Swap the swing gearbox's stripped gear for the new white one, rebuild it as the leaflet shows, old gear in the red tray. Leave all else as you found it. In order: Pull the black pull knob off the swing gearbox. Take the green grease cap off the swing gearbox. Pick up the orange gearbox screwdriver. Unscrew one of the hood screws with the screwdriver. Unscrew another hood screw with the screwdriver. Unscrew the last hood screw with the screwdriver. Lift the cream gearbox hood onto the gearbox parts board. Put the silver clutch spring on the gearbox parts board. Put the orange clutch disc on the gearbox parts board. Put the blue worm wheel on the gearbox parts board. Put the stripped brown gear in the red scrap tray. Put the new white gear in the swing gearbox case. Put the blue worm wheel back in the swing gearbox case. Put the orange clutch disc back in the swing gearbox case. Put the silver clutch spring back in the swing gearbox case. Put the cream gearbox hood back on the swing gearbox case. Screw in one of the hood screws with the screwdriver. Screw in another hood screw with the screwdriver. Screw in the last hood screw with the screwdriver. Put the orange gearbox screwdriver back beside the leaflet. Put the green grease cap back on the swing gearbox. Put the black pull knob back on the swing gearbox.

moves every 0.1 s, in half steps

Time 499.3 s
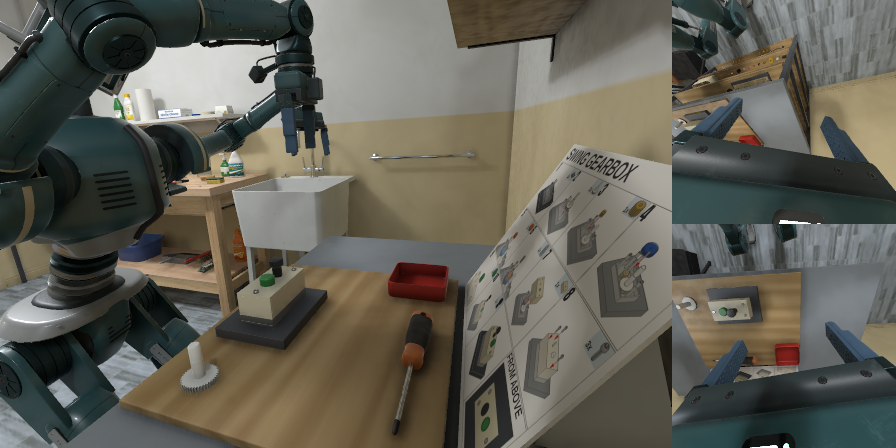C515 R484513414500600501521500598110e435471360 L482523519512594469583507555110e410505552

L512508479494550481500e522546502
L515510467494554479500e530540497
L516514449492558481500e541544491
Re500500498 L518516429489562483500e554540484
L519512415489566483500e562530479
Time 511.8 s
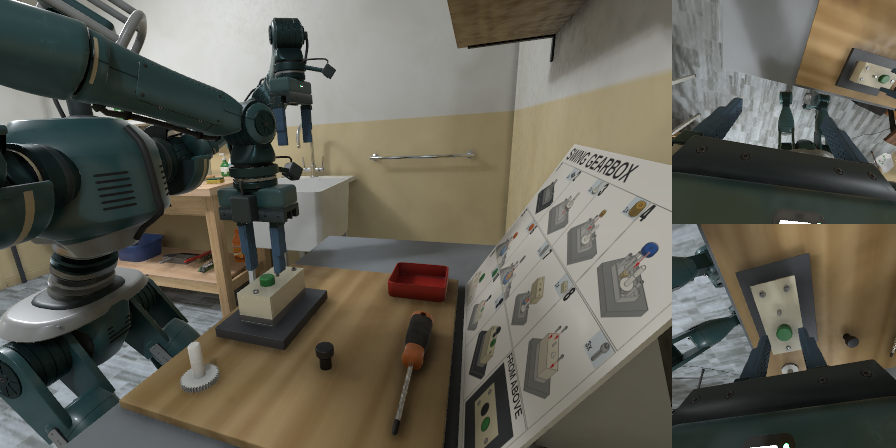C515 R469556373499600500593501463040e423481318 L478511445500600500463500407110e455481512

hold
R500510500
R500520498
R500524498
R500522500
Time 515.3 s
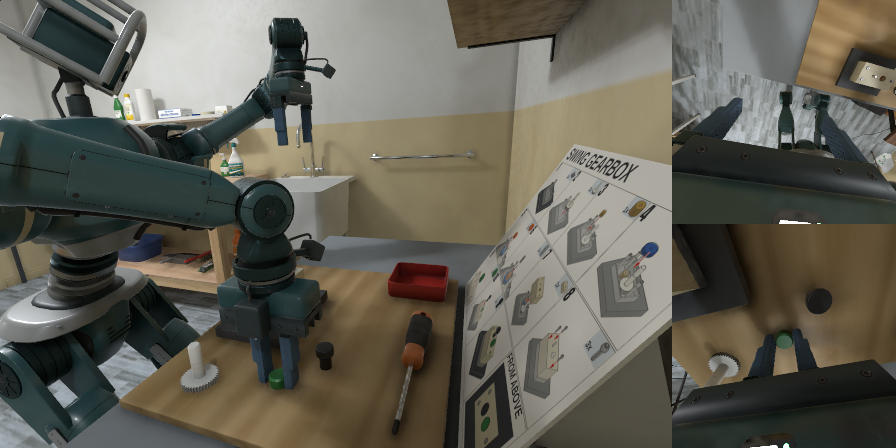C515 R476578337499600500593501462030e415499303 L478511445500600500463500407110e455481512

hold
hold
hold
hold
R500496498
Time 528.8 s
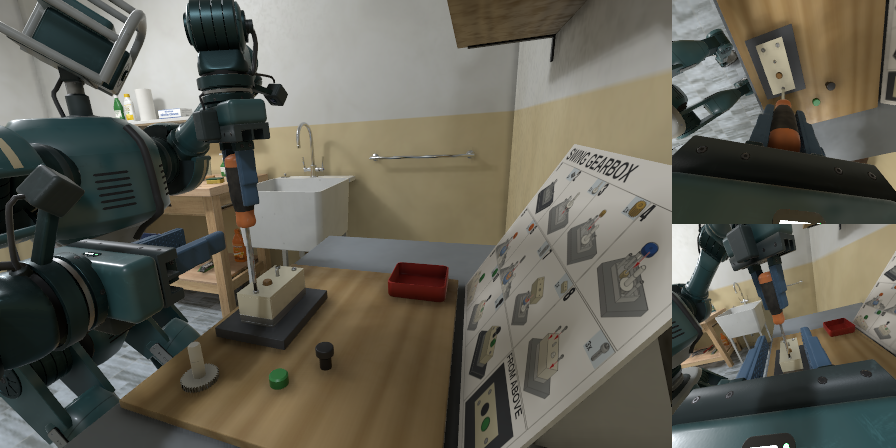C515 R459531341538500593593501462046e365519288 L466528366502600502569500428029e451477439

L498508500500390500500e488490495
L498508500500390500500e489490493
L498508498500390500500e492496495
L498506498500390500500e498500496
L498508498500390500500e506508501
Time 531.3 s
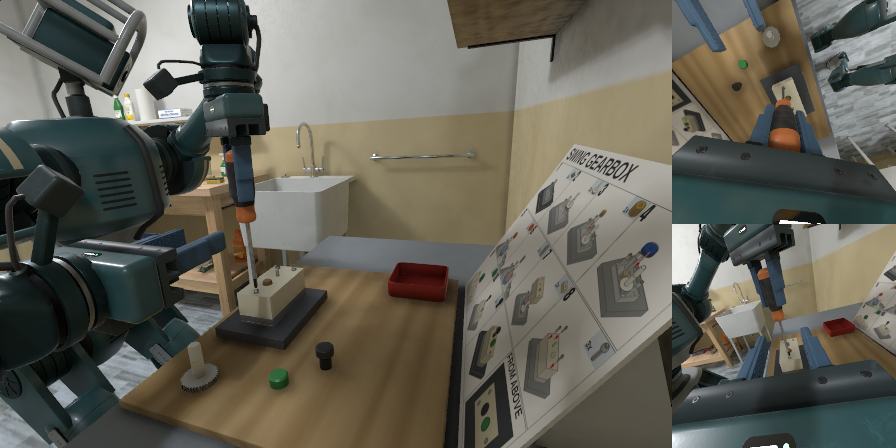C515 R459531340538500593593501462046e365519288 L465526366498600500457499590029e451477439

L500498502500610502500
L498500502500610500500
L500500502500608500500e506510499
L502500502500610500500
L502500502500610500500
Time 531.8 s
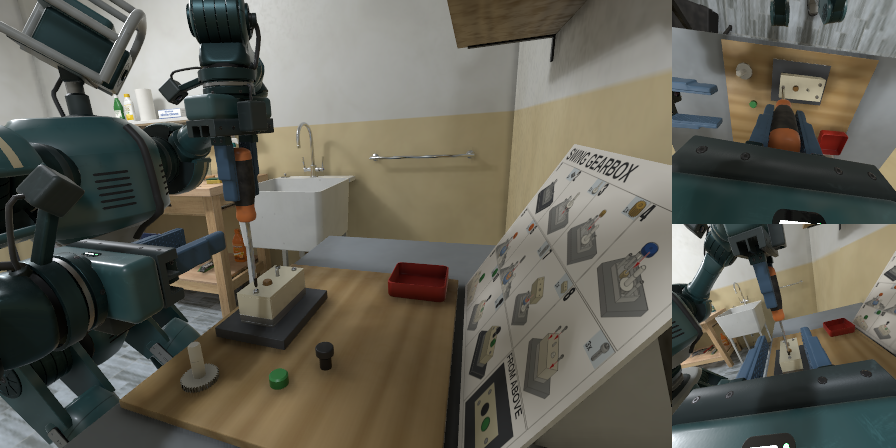C515 R459531340538500593593501462046e365519288 L465526366499600502557499582029e453481438

L502500502500610500500e506512497
L502498502502610500500
L500500500502610500500e502510496
L502500498500612502500
L502500500500610502500e504508500
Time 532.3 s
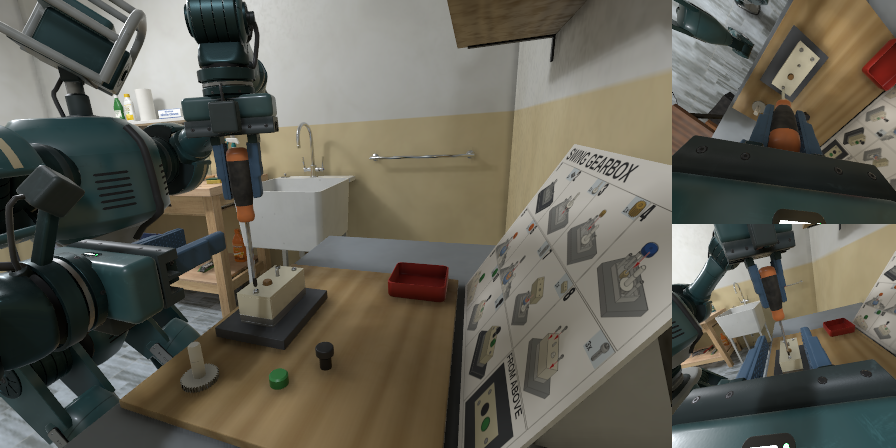C515 R459531340538500593593501462046e365519288 L466526366500600503600500491029e455485438

L502500500500610500500
L502500498500610500500
L500500498500610500500e506510501
L500500498500612500500
L500498498500610500500e504504502
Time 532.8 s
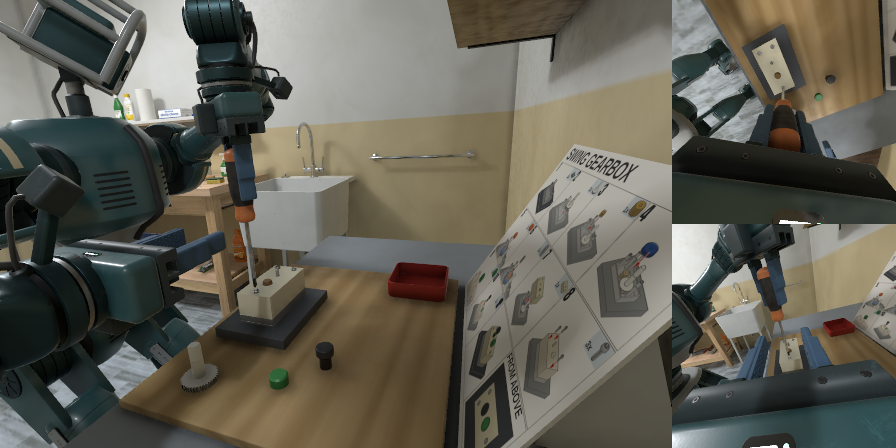C515 R459531340538500593593501462046e365519288 L466526366502600501541500409029e456488438

L500498498500610502500
L500500498500610502500
L500502498500610500500e504508502
L500504498500606500500
L498512500500576500500
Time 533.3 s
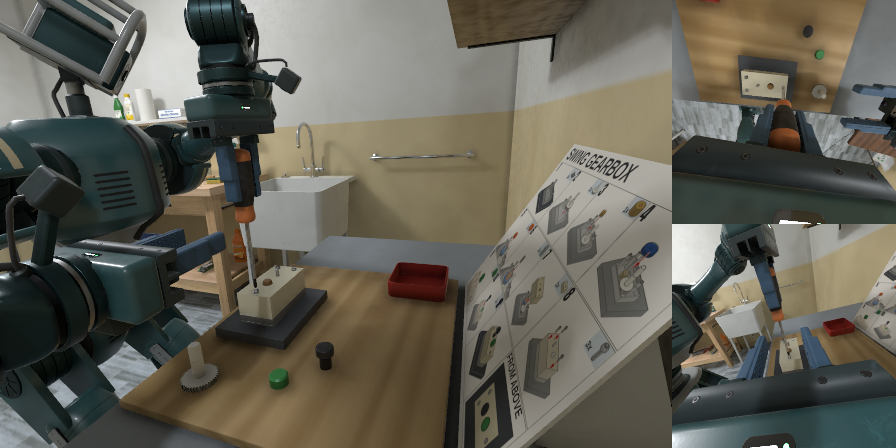C515 R459531340538500593593501462046e365519288 L466527365501600499445500416029e457490438

L500518500500544500500
L500512500500522500500
R500500500
hold
hold
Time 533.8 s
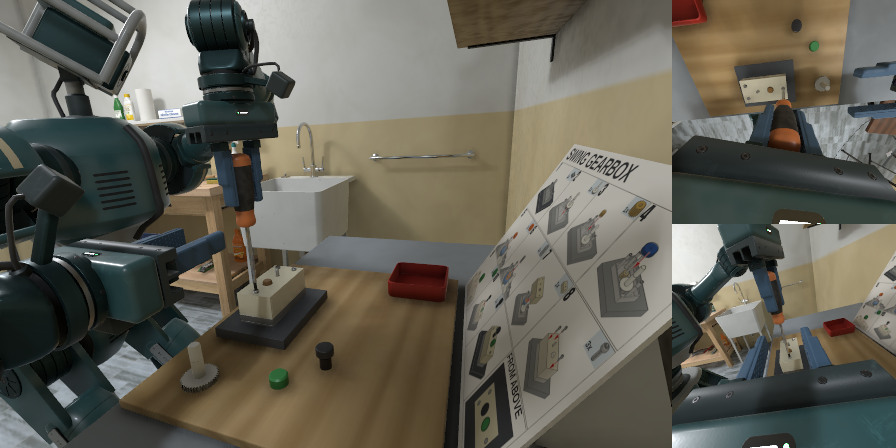C515 R459531341538500593593501462046e365519288 L466528365502600499434500425029e458492438

L502508500500452502500e500496502
L504510500500404502500e498492500
L502510500502388500500e496494500
L500510500502386500500e496494498
L500510500500386500500e498494500
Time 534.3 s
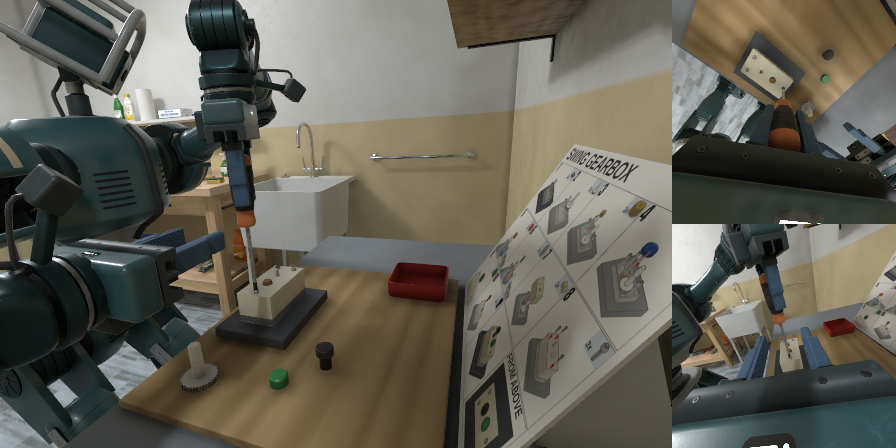C515 R459531341538500593593501462046e365519288 L466528366502600500516500401029e457489438

L500510502500386500500e498494500
L500510500500386500500e496494500
L500510500500386500500e496494500
L498510500500386500500e498494500
L498510500500386498500e498492500
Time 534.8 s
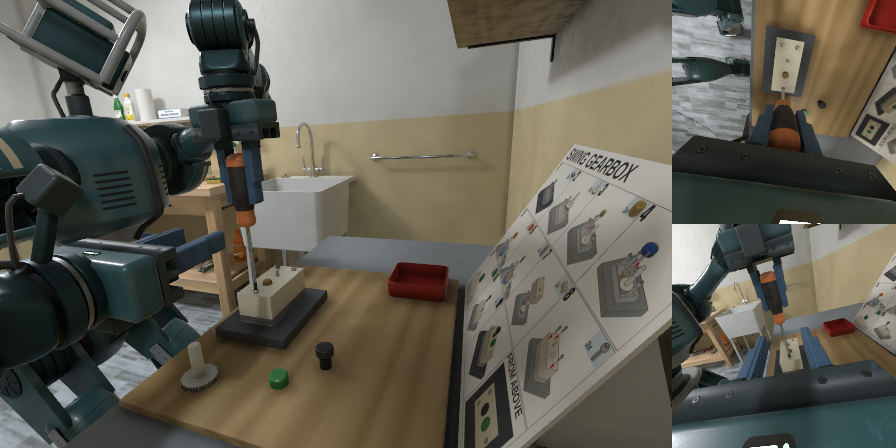C515 R459531341538500593593501462046e365519288 L466528366501600502594500466029e456487438

L498510498500386500500e496492500
L498510498500386500500e496492500
L498510498500386500500e496492500
L498510498500386500500e496492502
L498510498500386500500e496492502
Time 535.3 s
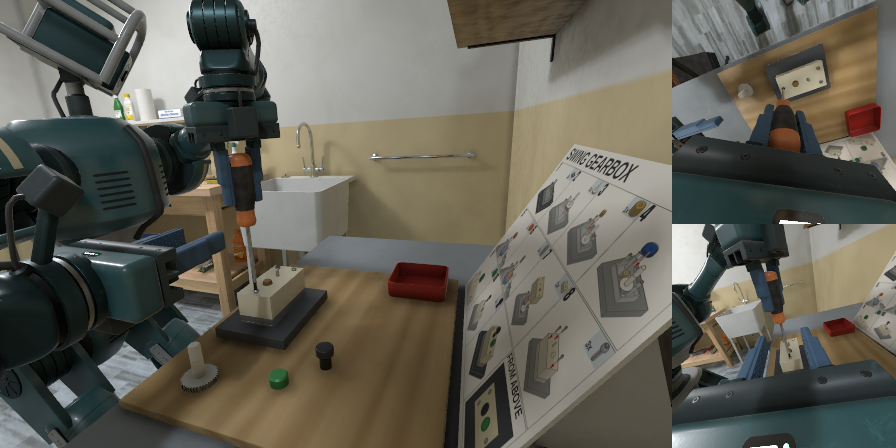C515 R459531341538500593593501462046e365519288 L465528366499600502575499566029e454483439

L498510496500386498500e496490502
L500510496500386500500e496490500
L500510496500384500500e494488501
L500510496500386500500e494488501
L500510496500386498500e494488501
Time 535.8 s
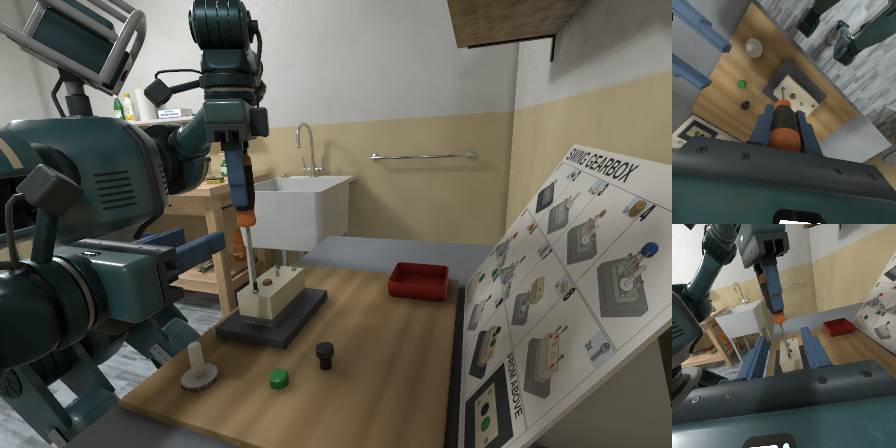C515 R459531341538500593593501462046e365519288 L465528366498600501479499598029e452480439

L500512496500386498500e492486501
L502512496500386500500e490484499
L502512496500386500500e488484499
L502510496502398500500e486486497
L500502498502462500500e494496498
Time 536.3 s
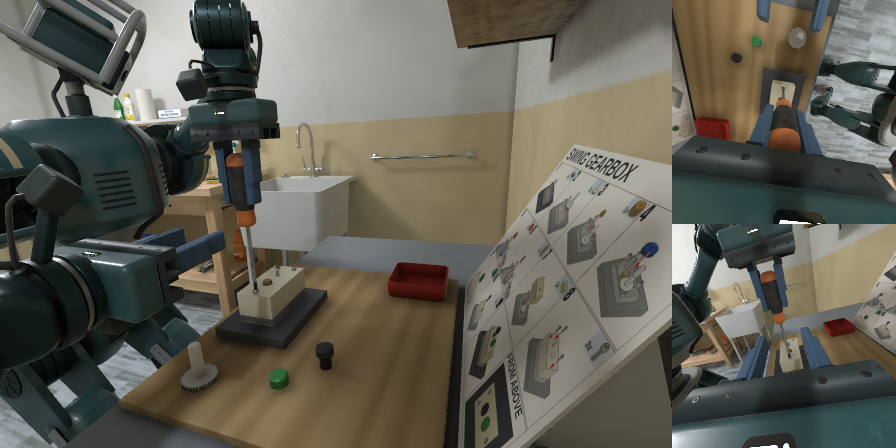C515 R459531341538500593593501462046e365519288 L466528365498600499408499540029e449475439

L498494500500530500500
L498490502500576500500
L498490502500602500500e508512499
L500496502500612500500e508512499
L500498502500612502500
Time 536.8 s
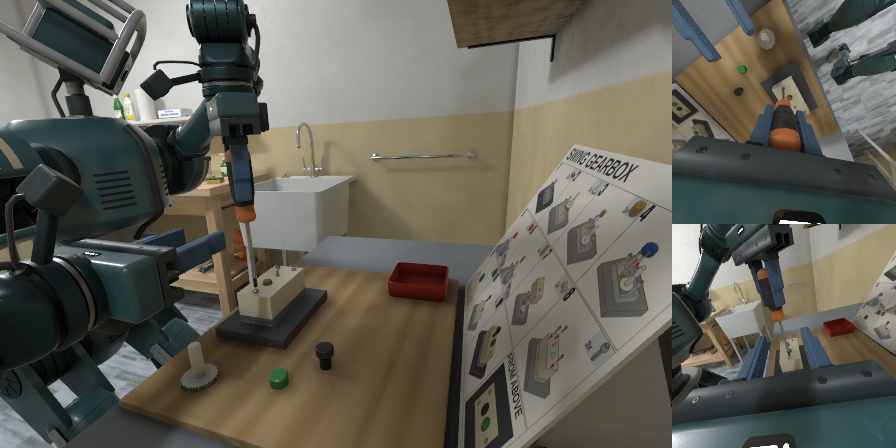C515 R459531340538500593593501462046e365519288 L465526366498600501468499595029e451478439

L500500502500612502500
L502500502500612500500e506512497
L502500502500612500500
L500500502500612500500
L502500502500612500500e506510499
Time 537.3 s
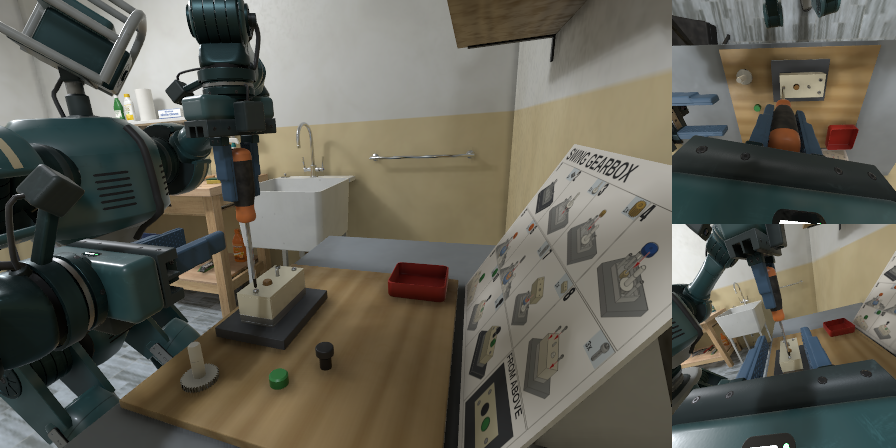C515 R459531340538500593593501462046e365519288 L465526366499600502568499573029e454483438

L502500502500614500500
L502500502500614500500
L502500500500612500500e504508498
L502500500502612500500
L502500498500614500500
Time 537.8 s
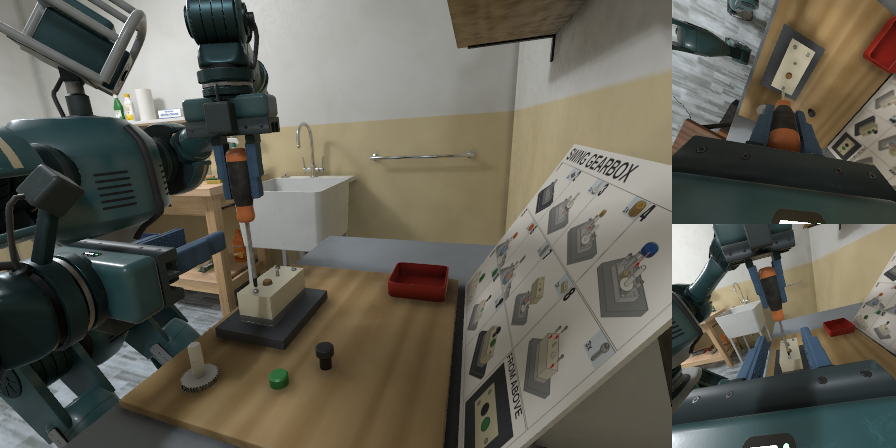C515 R459531340538500593593501462046e365519288 L466526366501600503597500475029e455485438

L502500498500614502500e504508500
L502498500500612500500
L502498498500612500500
L502500498500614500500e504508498
L500500496500614500500
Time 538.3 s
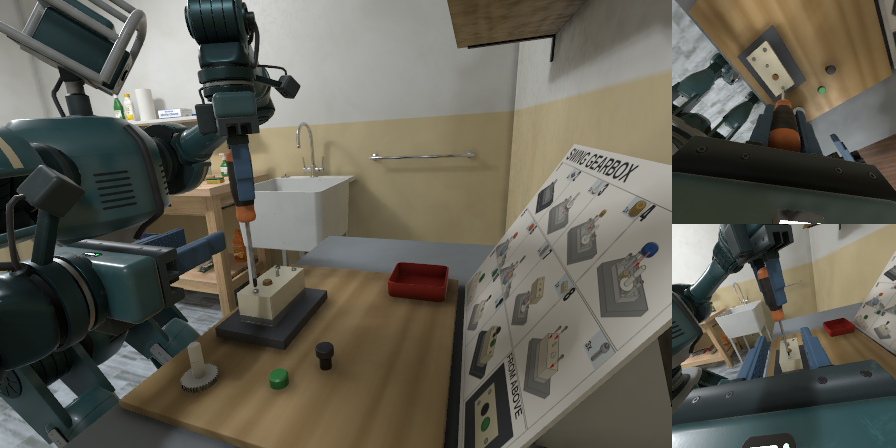C515 R459531340538500593593501462046e365519288 L467526366502600501523500403029e456488438

L498500498500612500500
L498502498500612502500e504508500
L500504498500608502500
L500512498500578500500
L498518500500546500500
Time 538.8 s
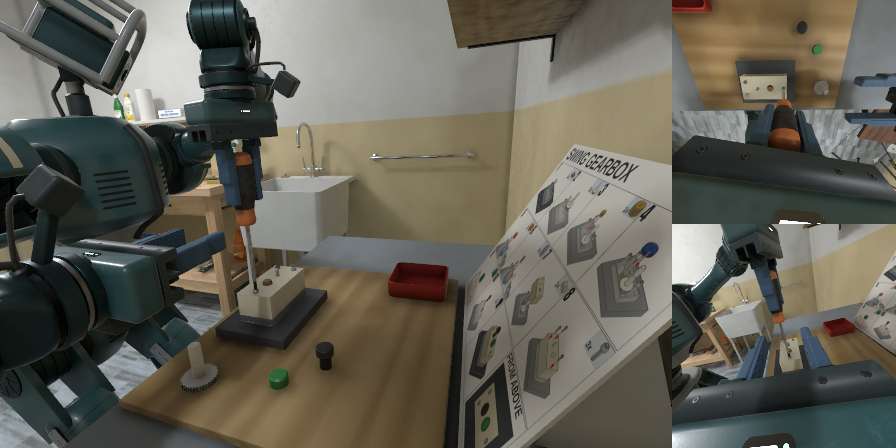C515 R459531340538500593593501462046e365519288 L466528365501600499438500421029e458491438

L500512500500520500500
hold
hold
L500510500500500500500
hold
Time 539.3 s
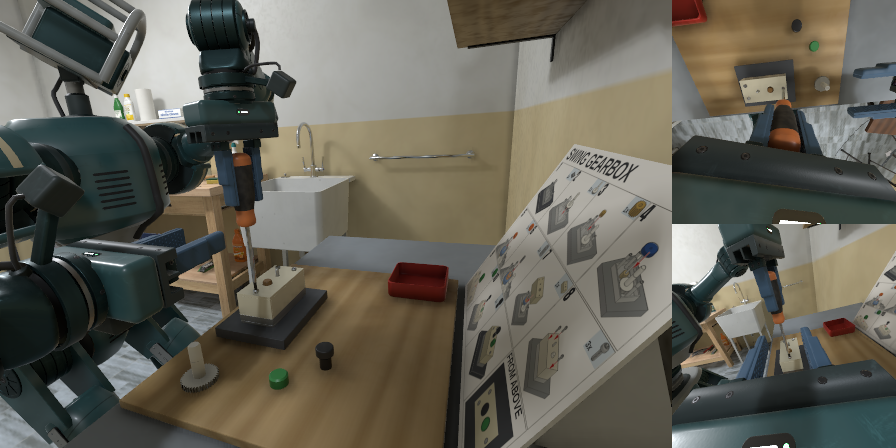C515 R459531341538500593593501462046e365519288 L466528365501600499434500425029e458492438

hold
L502510500502452502500
L502510500500404500500e498494500
L502510502500388500500e498488504
L502510502500386500500e498490502
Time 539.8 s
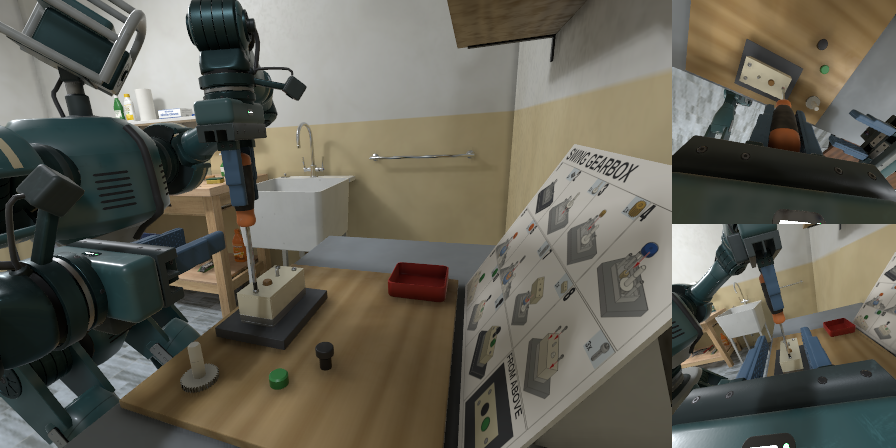C515 R459531341538500593593501462046e365519288 L466528366502600500494500400029e458490439

L500510500502386500500e494492498
L500510500502386500500
L500510502500386500500
L500510502500386500500e498494502
L498510500500386500500e496490500
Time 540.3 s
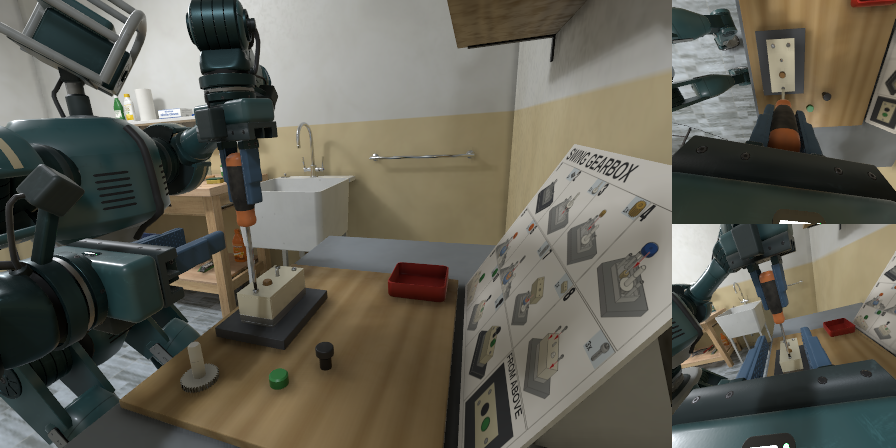C515 R459531341538500593593501462046e365519288 L466528367501600502584500446029e457487439

L498510500500386498500e498494500
L498510500500384498500e498494500
L500510498500386500500e494490499
L500510498500386500500e494490499
L498510498500386500500e496490500
